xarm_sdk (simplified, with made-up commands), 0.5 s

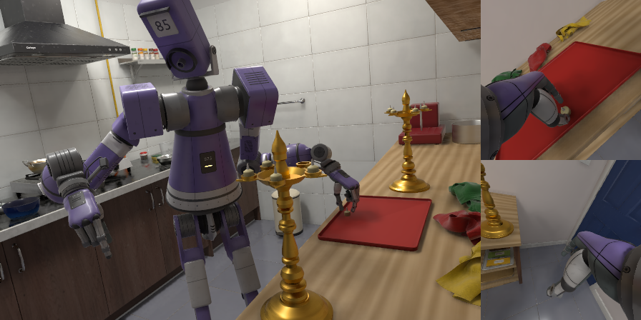R 381 -331 193, 0 26 -97, 100 0 0, 52, tips 15 1 125, 15 93 126, 6 43 74, -10 40 66. L 136 461 34, 5 -6 -100, -89 -45 -1, 16, tips 15 -26 125, 16 -69 126, 6 -43 74, -10 -40 66. Base. Camera 1231 -257 505, -94 29 -19, 32 94 -12
right.set_servo_cartesian([380.9, -331.0, 193.1, -179.9, -14.8, 90.2])
right.set_gripper_position(459)
right.move_thumb(15.3, 1.2, 124.7)
right.move_index(15.1, 92.7, 125.8)
right.move_middle(6.3, 43.3, 74.2)
right.move_ring(-9.9, 40.2, 66.0)
left.set_servo_cartesian([135.7, 461.4, 33.7, -179.2, -4.2, -63.0])
left.set_gripper_position(137)
left.move_thumb(15.4, -25.6, 124.7)
left.move_index(15.7, -69.0, 125.6)
left.move_middle(6.5, -43.2, 74.5)
left.move_ring(-9.8, -40.2, 65.8)
base.move(0.0, 0.0, 0.0)

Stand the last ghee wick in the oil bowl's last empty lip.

right.set_servo_cartesian([380.8, -330.9, 193.2, -179.9, -14.8, 90.2])
right.set_gripper_position(462)
right.move_thumb(15.3, 0.9, 124.7)
right.move_index(15.1, 92.4, 125.7)
right.move_middle(6.3, 43.9, 73.7)
right.move_ring(-9.9, 40.2, 65.7)
left.set_servo_cartesian([135.8, 461.5, 21.2, -179.1, -4.2, -63.0])
left.set_gripper_position(0)
left.move_thumb(15.4, -34.3, 124.7)
left.move_index(15.8, -60.3, 125.7)
left.move_middle(6.5, -43.2, 74.6)
left.move_ring(-9.8, -40.2, 65.9)
base.move(-0.1, 0.1, 0.0)
